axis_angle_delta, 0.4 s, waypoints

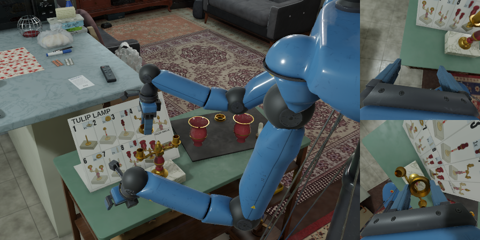R 640 51 972, 9 3 -100, 73 -68 4, 50. L 533 327 879, 51 -27 -82, -45 -89 2, 94. Base. Camera -124 999 1783, 46 -71 -54, -84 -55 0

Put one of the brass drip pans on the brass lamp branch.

right position: -1.6 6.5 -2.6; rotation: -0.21 0.47 0.86 9.7; gripper: 4.0
left position: 0.0 0.0 0.0
base: 0.0 0.0 0.0
